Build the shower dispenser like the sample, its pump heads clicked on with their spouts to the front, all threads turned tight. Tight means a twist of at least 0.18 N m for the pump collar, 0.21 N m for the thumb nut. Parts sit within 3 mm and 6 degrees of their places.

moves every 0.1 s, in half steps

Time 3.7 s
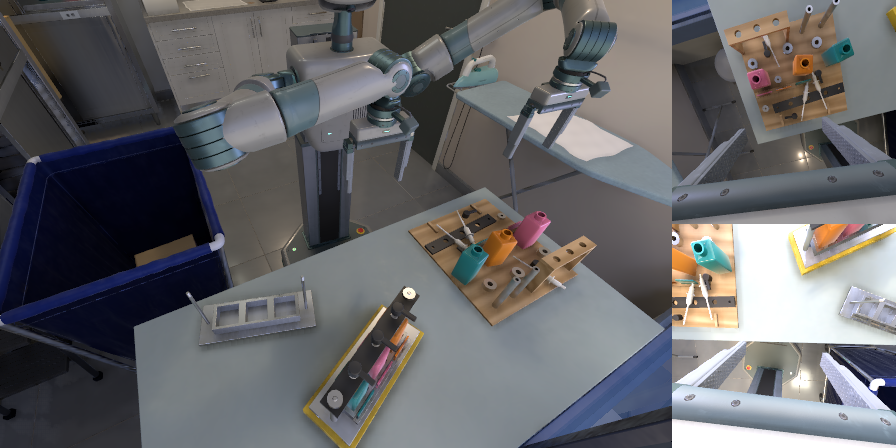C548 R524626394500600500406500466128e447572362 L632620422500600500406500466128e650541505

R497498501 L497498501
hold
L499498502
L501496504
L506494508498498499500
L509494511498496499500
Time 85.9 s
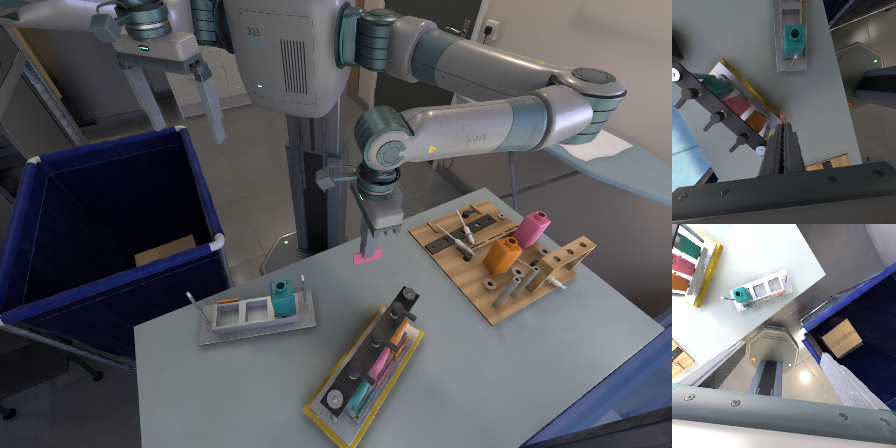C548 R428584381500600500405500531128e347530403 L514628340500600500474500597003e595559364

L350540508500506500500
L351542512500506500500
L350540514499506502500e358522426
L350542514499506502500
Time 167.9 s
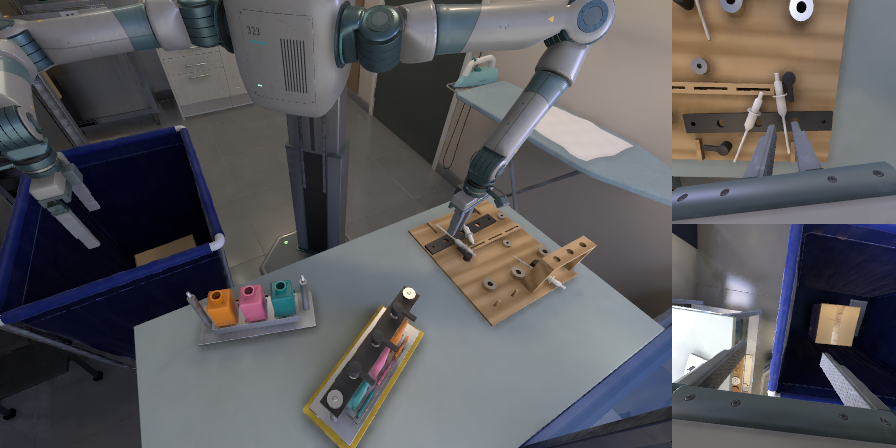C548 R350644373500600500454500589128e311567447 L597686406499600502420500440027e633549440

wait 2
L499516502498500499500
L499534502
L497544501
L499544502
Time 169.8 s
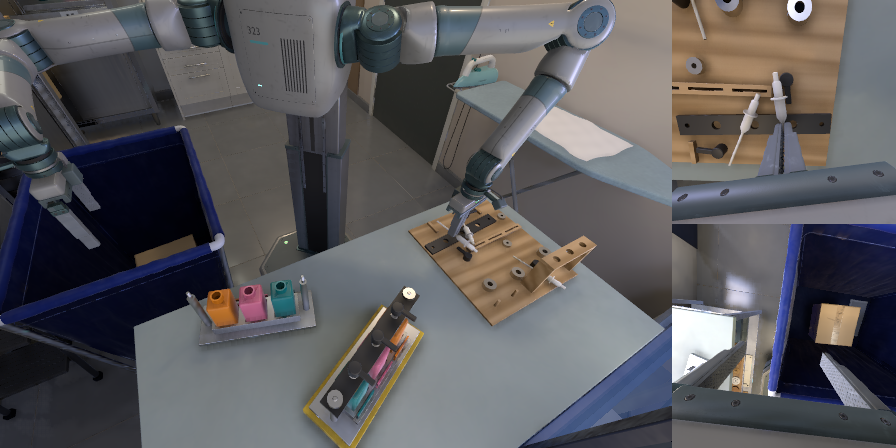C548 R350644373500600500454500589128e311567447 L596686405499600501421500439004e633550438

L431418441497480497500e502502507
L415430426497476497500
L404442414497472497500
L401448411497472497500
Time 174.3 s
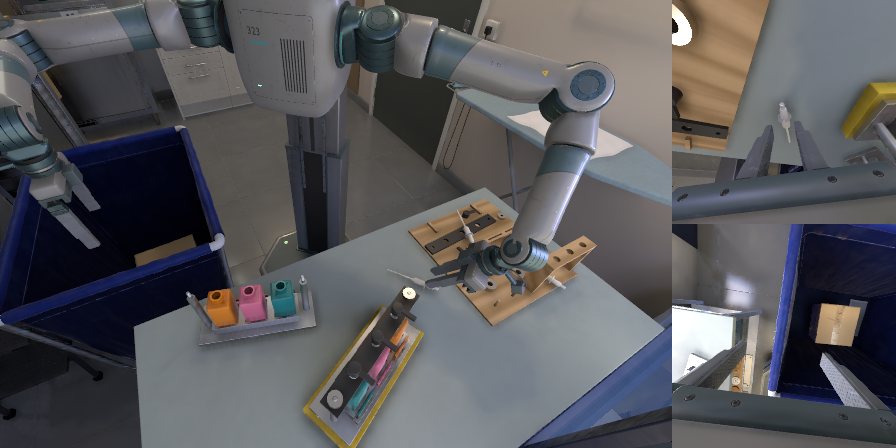C548 R350644372500600500454500589128e311567447 L569686362450582529450501413037e622570400

hold
L503494497
hold
hold
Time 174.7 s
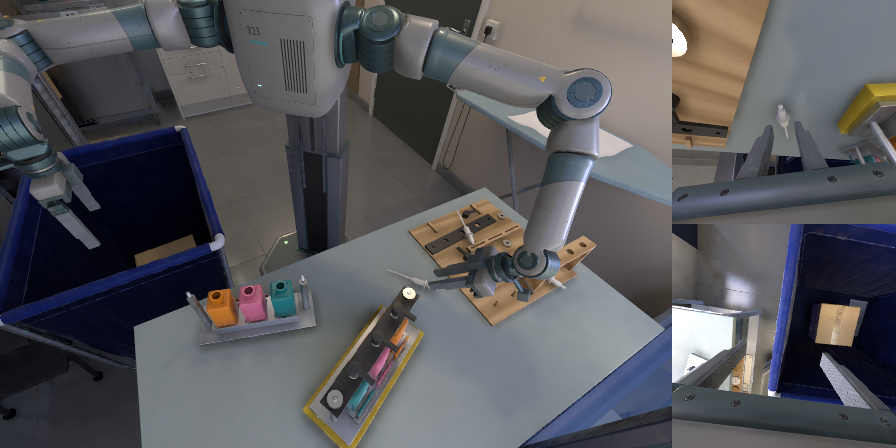C548 R350644373500600500454500589128e311567447 L570686361445577531450500413037e621572398

hold
hold
L497520503
L497540503502498501500
L496554505
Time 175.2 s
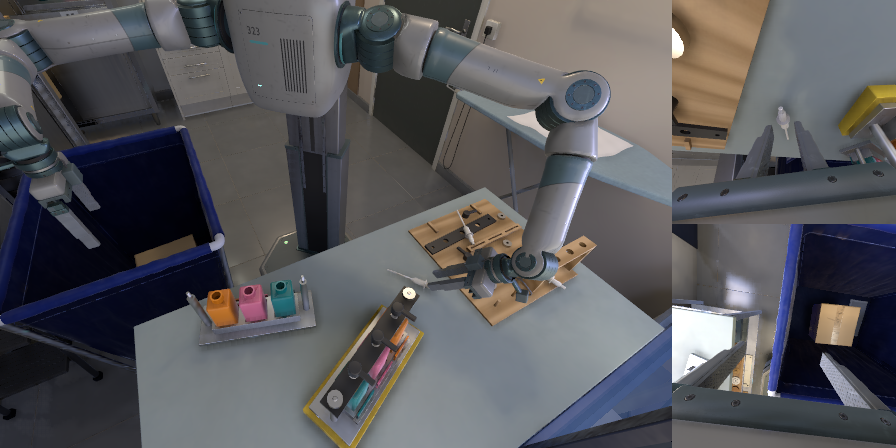C548 R350644373500600500454500589128e311567447 L570688361445577532450500413037e620574396

L499552504
L499538504
hold
hold
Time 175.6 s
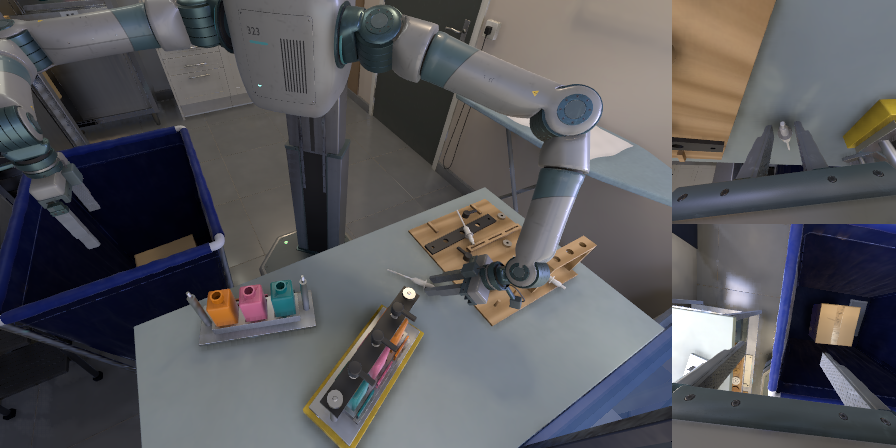C548 R350644372500600500454500589128e311567447 L570695361444577532451500413037e618578393

L499500502498500499473
hold
hold
hold
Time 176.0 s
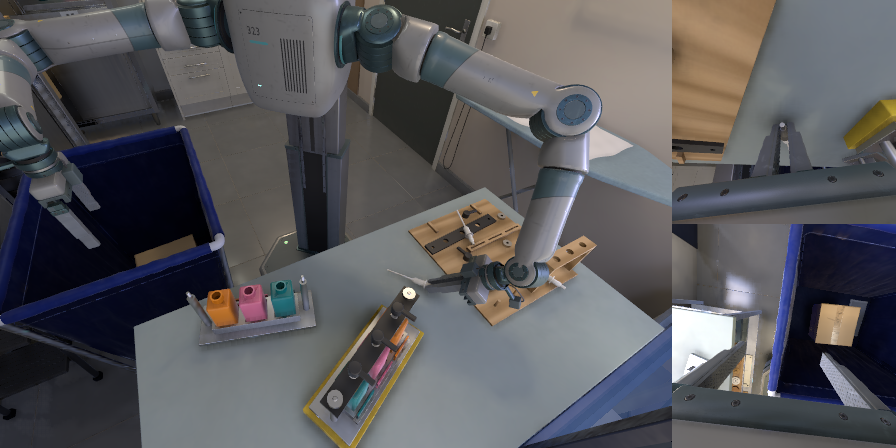C548 R350644373500600500454500589128e311567447 L570696361444577531451500413013e618578393

hold
L499498502500500500496
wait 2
L497472501
L494444498499502497500
L485408495496504494500
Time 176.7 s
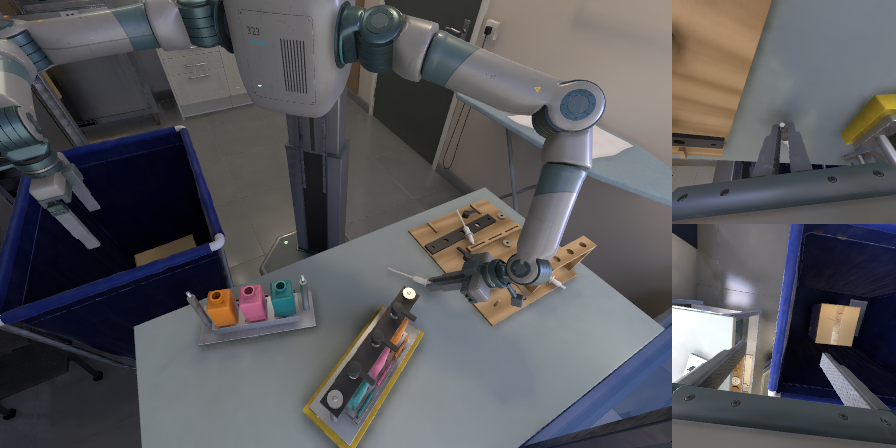C548 R350644372500600500454500589128e311567447 L570691361445577531451500413013e619576395

L471384491493508489500
L459370484490512486500
L450366479489514484500
L447366476487514481500
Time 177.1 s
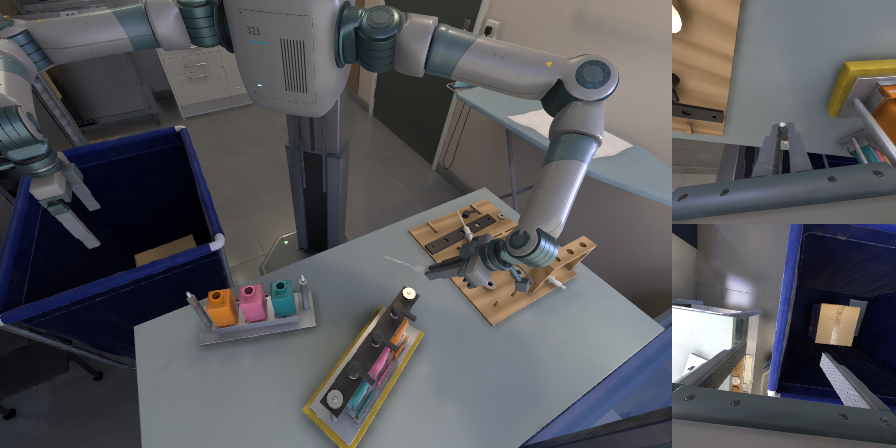C548 R350644373500600500454500589128e311567447 L564674359452582530446499416013e623568401

L445368476485514480500
L445368476485514480500
L445368476485514480500
L441368474484516478500
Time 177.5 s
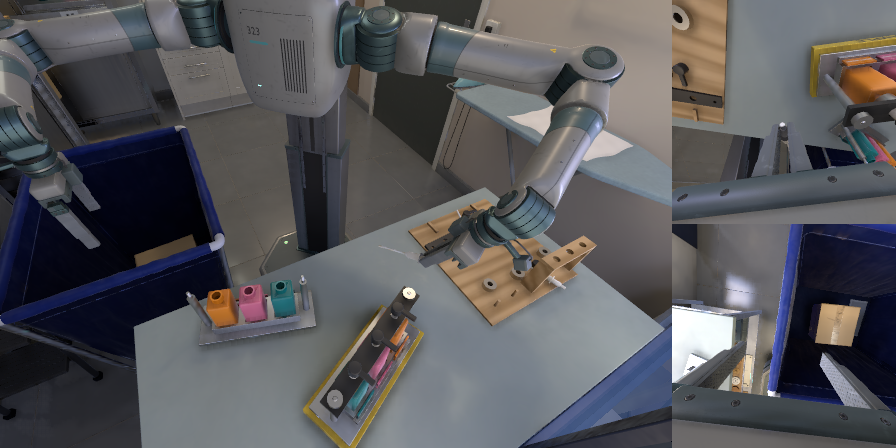C548 R350644373500600500454500589128e311567447 L555651354465590526439499421013e624564403

L435374472482518477500
L420392467477522474500
L405414462472524470500e447494398
L389438461467528466500
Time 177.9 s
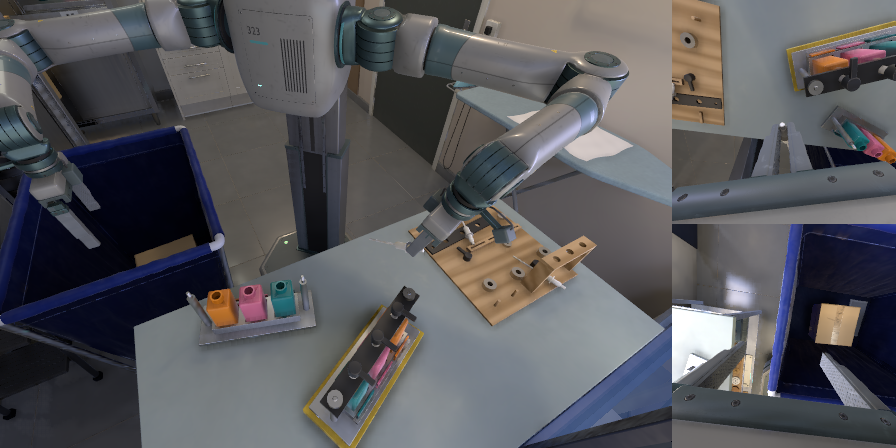C548 R350644373500600500454500589128e311567447 L542635348482597517430499429013e620563394

L376452461461530464500
L370460466457532465500
L365462468454534466500
L363462474451534469500
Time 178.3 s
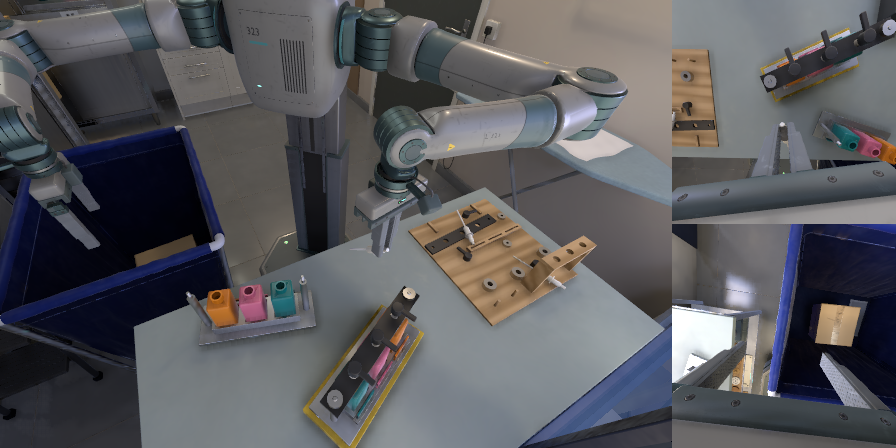C548 R350644372500600500454500589128e311567447 L524629343500600499420500440013e604562372

L360462477451534471500e338480365
L358460483450534473500e320474374
L357460487449534475500e308458386
L353462492448534479500e291430404
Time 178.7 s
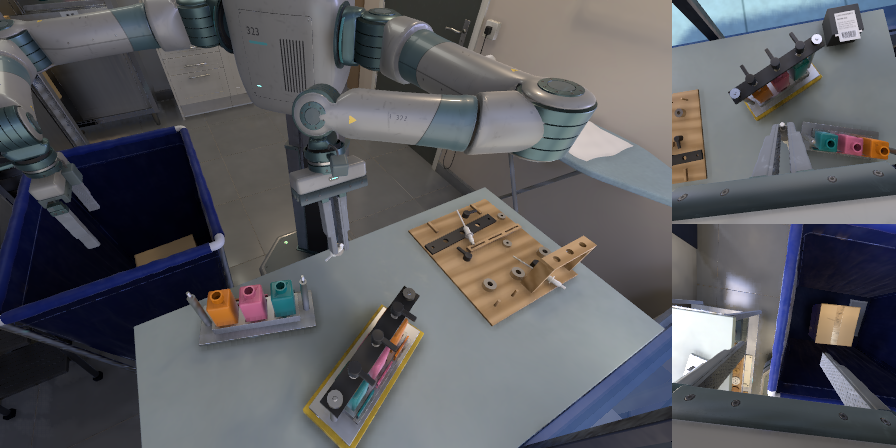C548 R350644372500600500454500589128e311567447 L499623339514594468409500459013e578558352

L353470498447534481500e279406423
L355488505447534483500e264398444
L364508510450532486500e265422465
L385520511458526488500e296464479
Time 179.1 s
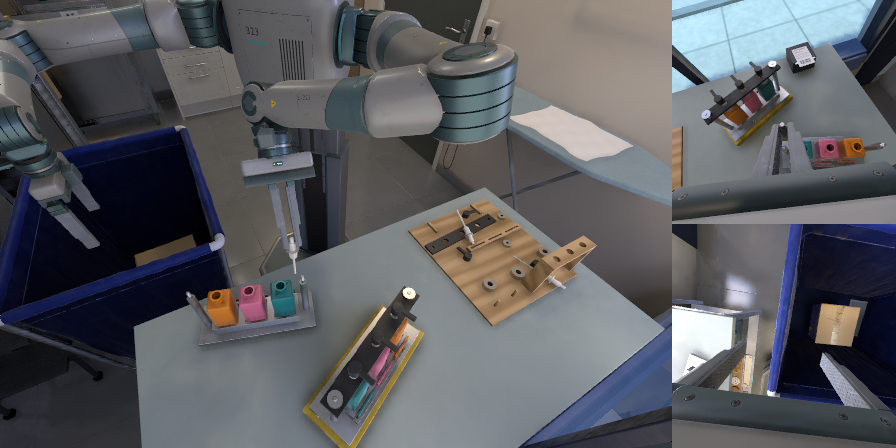C548 R350644373500600500454500589128e311566448 L476621339515579440403500476013e541543341

L413522509467520491500e343498491
L447516508480514496500
L475510505490508499500
hold
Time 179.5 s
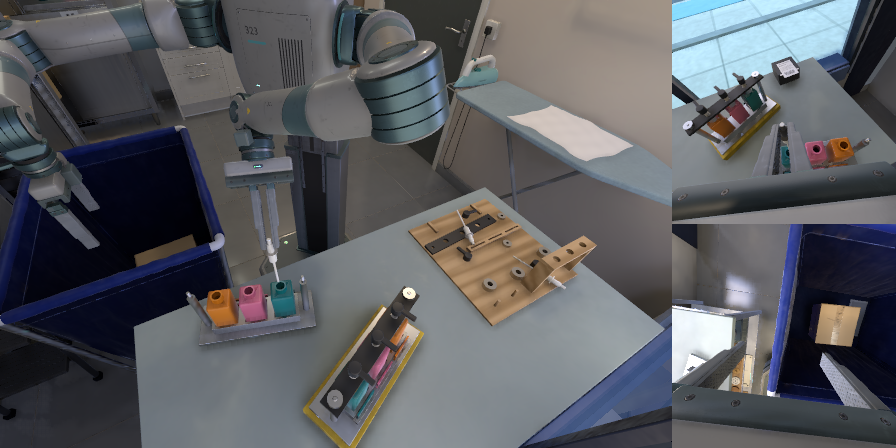C548 R350644373500600500454500589128e311566447 L467624340512571431402500483013e521543340

hold
L501498503
hold
hold
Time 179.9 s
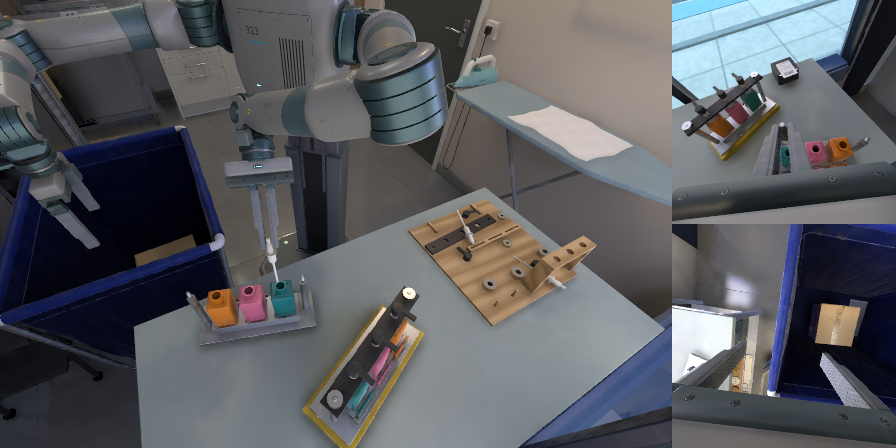C548 R350644373500600500454500589128e311566448 L467624340512571431401500483013e521544340

hold
L506498502
L508498501
hold
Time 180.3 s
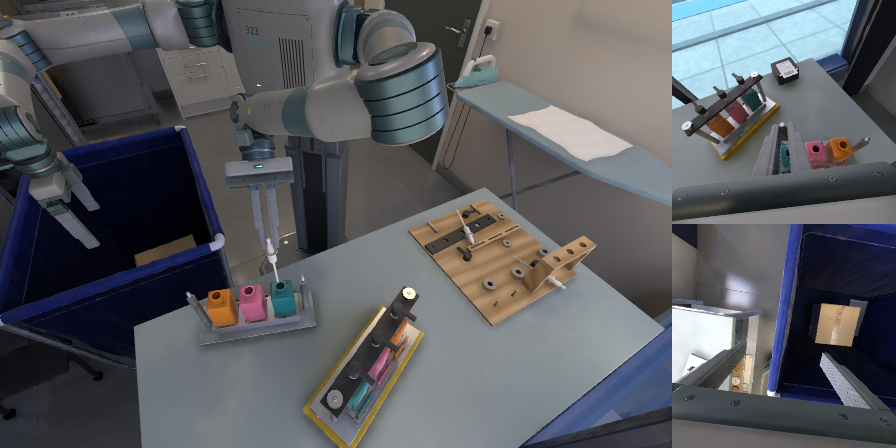C548 R350644373500600500454500589128e311566448 L467624340512571431401500483013e521543340

hold
hold
hold
L503524503
L503552505501500498500
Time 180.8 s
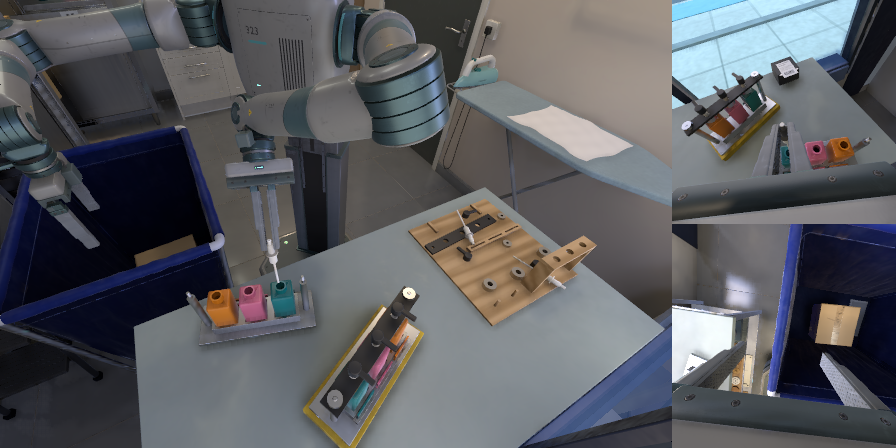C548 R350644373500600500454500589128e311566448 L467626340512571431401500483013e521544340

L503584505e476566496
L503602503e476576496
Re502498492 L503606503e478580497
Re501498496 L503602503e484578499
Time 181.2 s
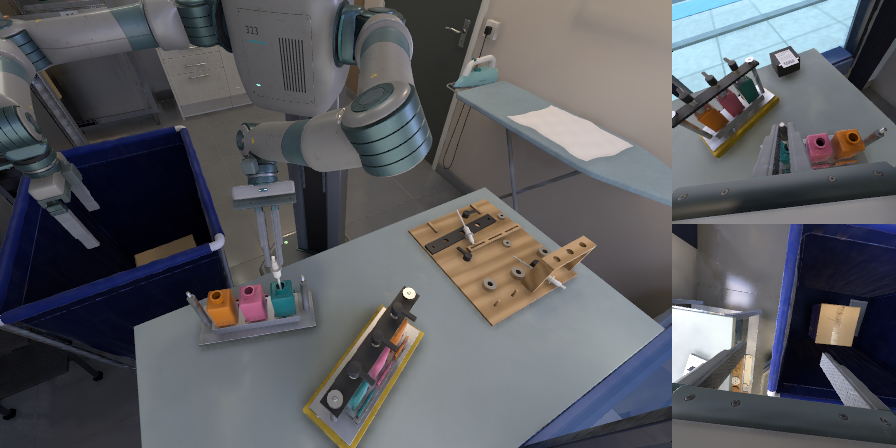C548 R350644373500600500454500589128e311566448 L467639340513571431401501483013e518555339

L503586503
L503568503
L503554503
L501544503
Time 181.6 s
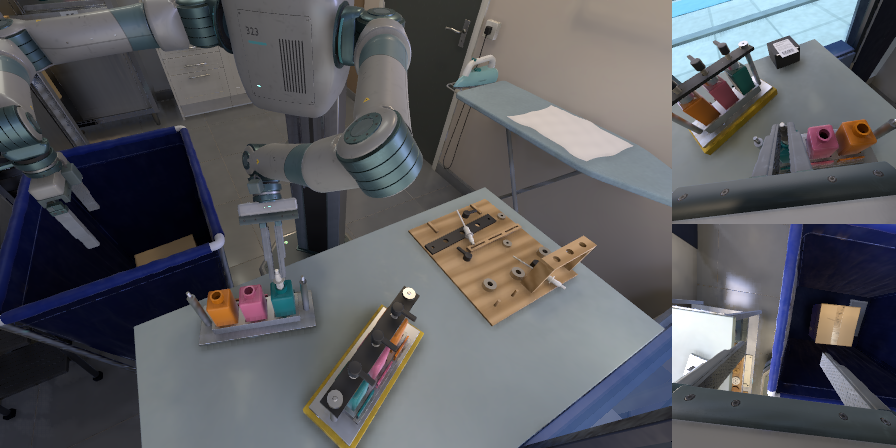C548 R350644373500600500454500589128e311566448 L467653341513571431401501483013e516565339

L501530503
hold
hold
hold
hold
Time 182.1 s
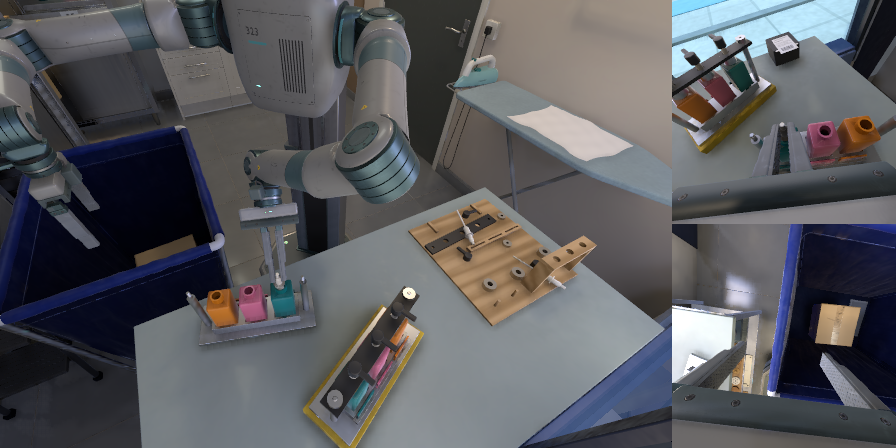C548 R350644373500600500454500589128e311566448 L467656341513571431401501483013e516568339

L504506501
L504510501
L504516501e493506502
L501516503e491510503
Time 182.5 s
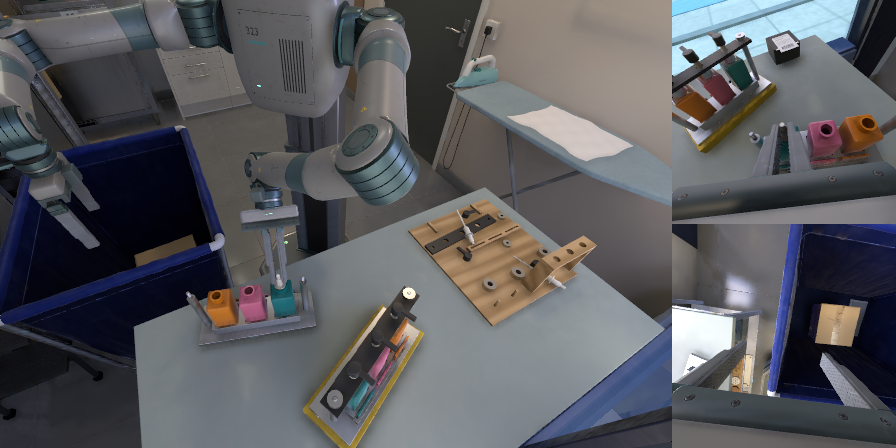C548 R350644373500600500454500589128e311566448 L468658341513571431401501483013e516569339

hold
L501506503500500500513
hold
hold
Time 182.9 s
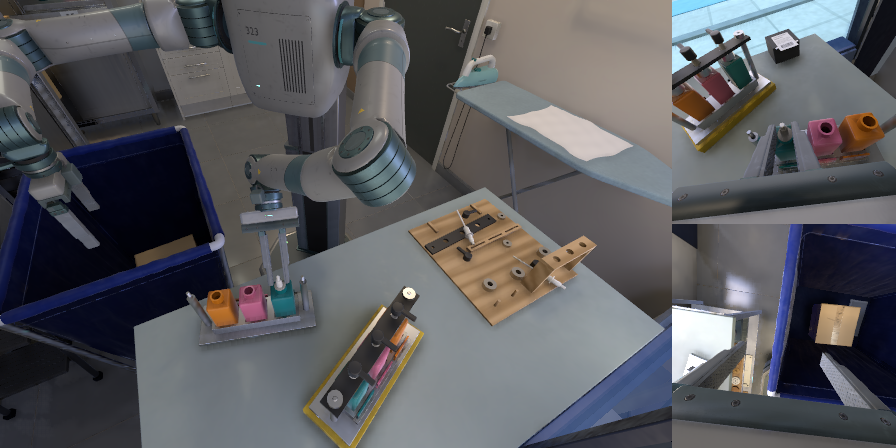C548 R350644373500600500454500589128e311566448 L467659341513571431401501483026e515570340

hold
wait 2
L504474501
L506448500
L516418497502500501500e527432494
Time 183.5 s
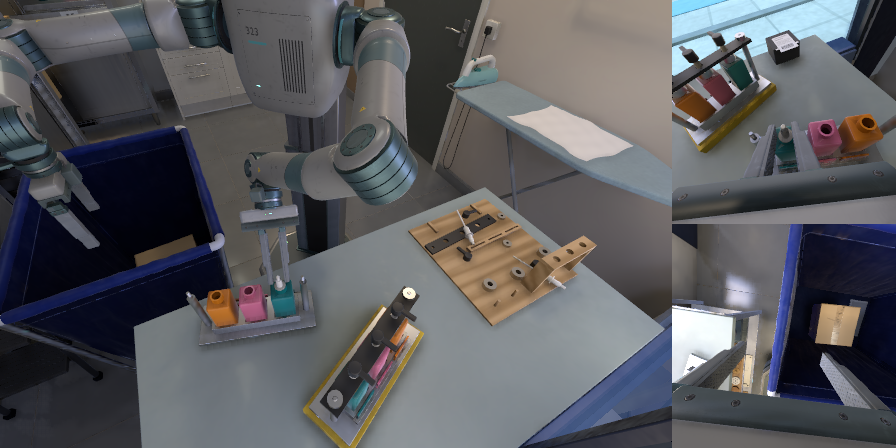C548 R350644373500600500454500589128e311566448 L467656341513571431401501483026e516568339

L530404491506500500500
L564416479515498501500
L597438469525498502510e659416508
L623458458530498504500e701428524
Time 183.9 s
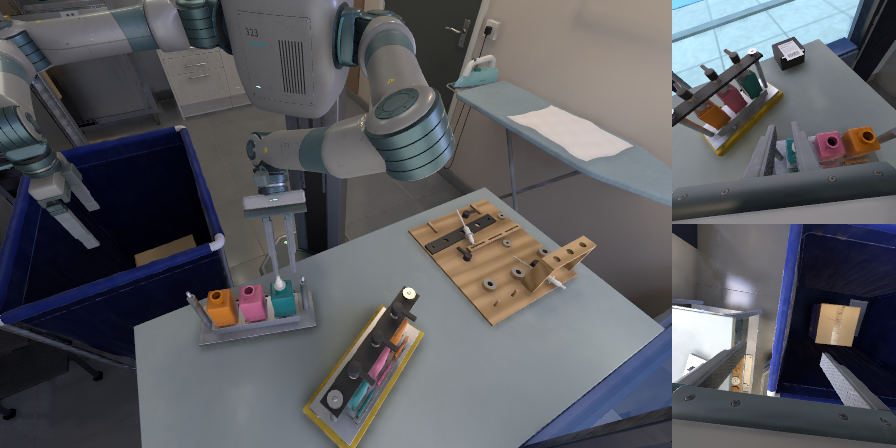C548 R350644373500600500454500589128e311566448 L475643338513575436402502483035e530555339

L633468455532498504500e712436540
L635472456535498503500e711446557
L634474458535498503500e696456571
L635474460535498503500e686466582
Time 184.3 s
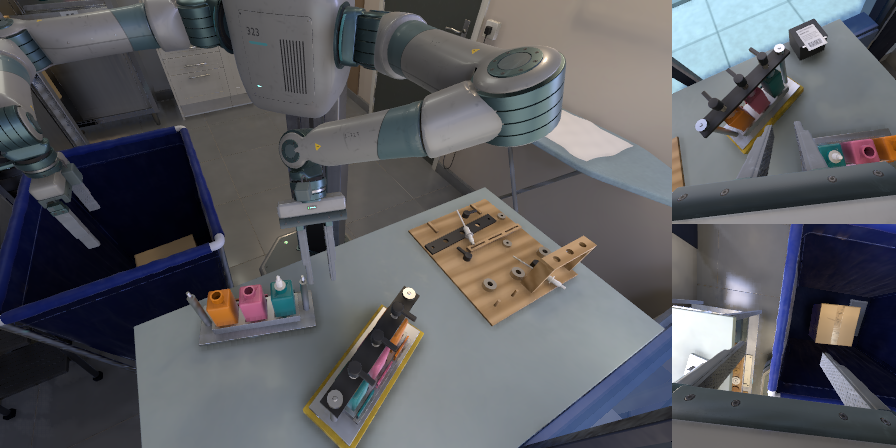C548 R350644373500600500454500589128e311566448 L493639331512585449402504482036e563545346

L636478463537498504500e667478588
L642484473539498504500e651492592
Re501508496 L643488482539498502500e633500590
L645492495541498503500e617522587
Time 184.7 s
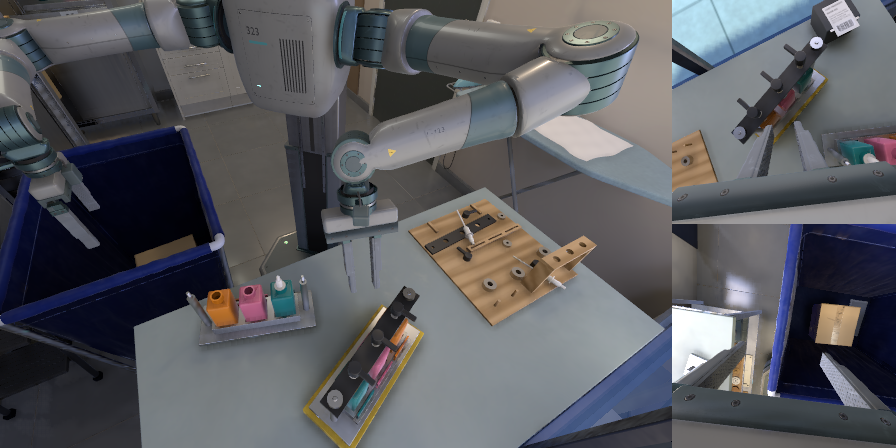C548 R350644373500600500454500589128e311566448 L518636325511595470402506482036e589543361

L645494506543498504500e605536585
L646496518546496502500
L646498531546498502500
L641504544546498502500
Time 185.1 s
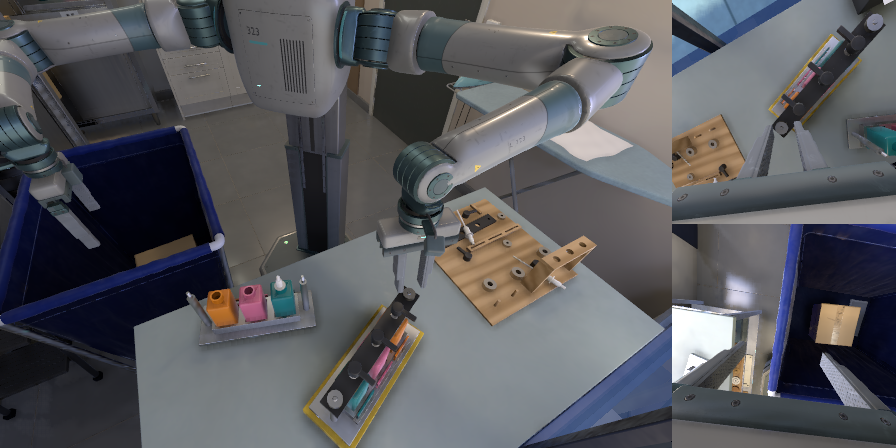C548 R350644373500600500454500589128e311567448 L541635326510599494402509483036e605548374

L637512558546498500500
L628530572544498500500
L619544581544498500500
L613558586542498499500
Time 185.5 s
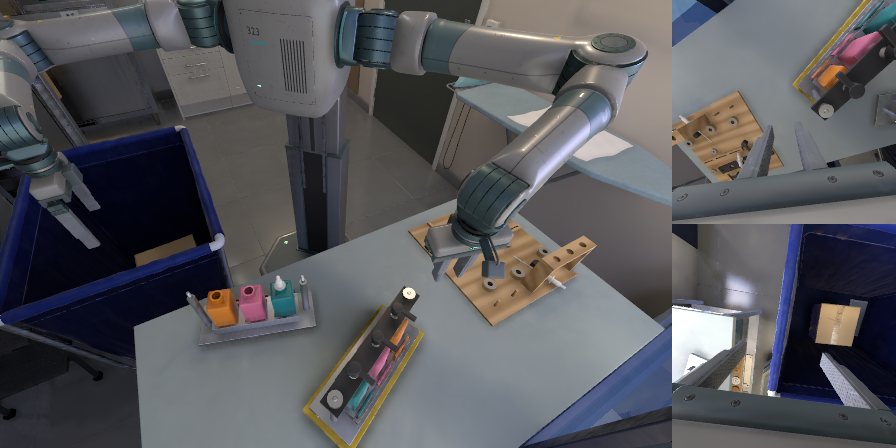C548 R350644373500600500454500589128e311567448 L560638334509598515402511484036e613553384

L608562588540498500500
L603566591540498500500
L599566596540498500500
L591566601538498500500
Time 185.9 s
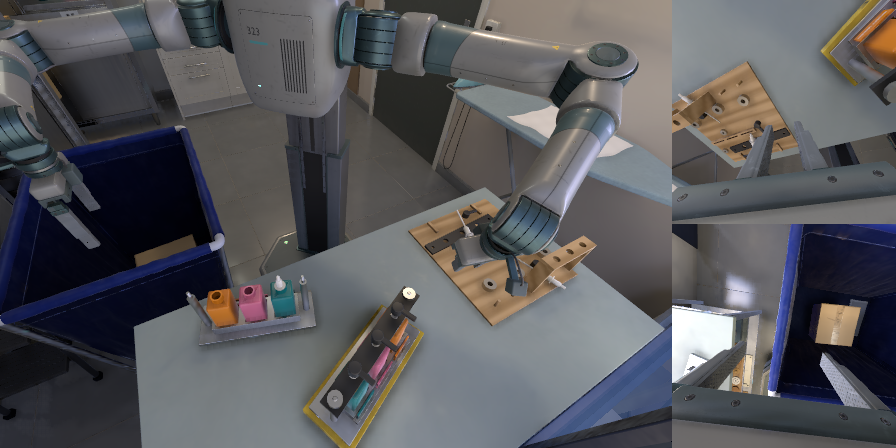C548 R350644373500600500454500589128e311567448 L577649348508592537402514486036e618558390

L585566606536498499500
L579564612534498499500
L573564617534498499500
L568562621532498500500e509530524
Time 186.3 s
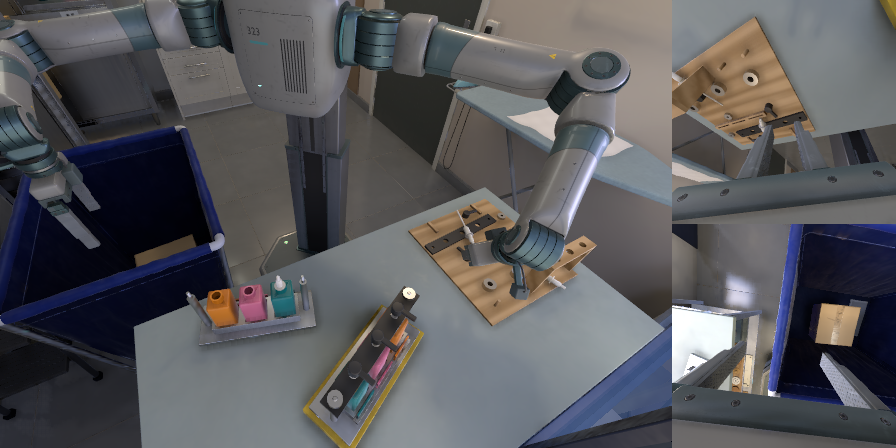C548 R350644372500600500454500589128e311567448 L592661367507582557402517488036e620563394

L565562622532498500500
L563562622532498500500
L563562622532498500500
L564562620532498500500
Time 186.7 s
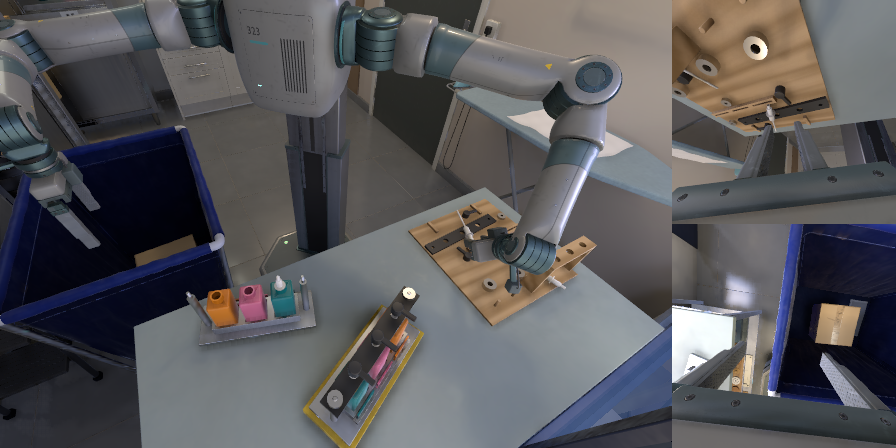C548 R350644373500600500454500589128e311567447 L602671385506570571402519490036e621567397

L561558615530500499500e492534491
L554550600525500500500e494534498
L541538579519500500500
L526522550
